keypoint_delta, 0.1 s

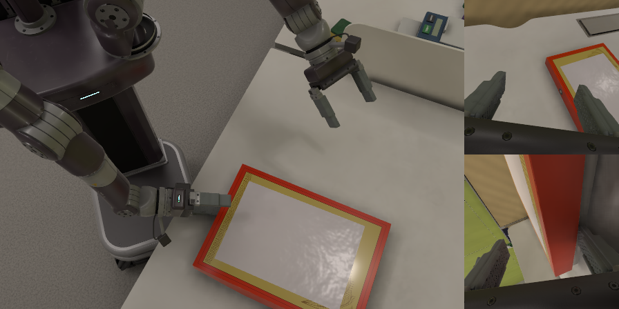R -88 961 353, 96 29 2, -29 95 13, 94. L 205 773 496, 47 62 -63, -80 1 -59, 94. Camera 1027, -6 89 45, 100 6 0

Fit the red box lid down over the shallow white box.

R488502506498500500503493496
